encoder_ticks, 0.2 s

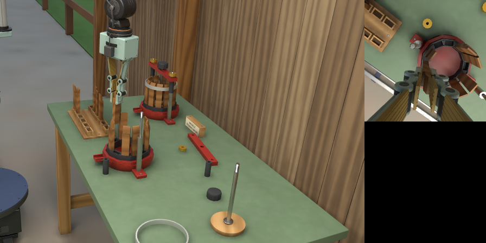R joints -14 46 96 0 39 -83, 827 200 243, -1 0 -100, 99 12 -1, 13. Torso joints 239. Base. Camera 1955 -819 832, -57 72 -40, 76 65 9
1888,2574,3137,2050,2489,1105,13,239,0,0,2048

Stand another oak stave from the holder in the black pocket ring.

1888,2607,3152,2050,2431,1105,0,239,0,0,2048
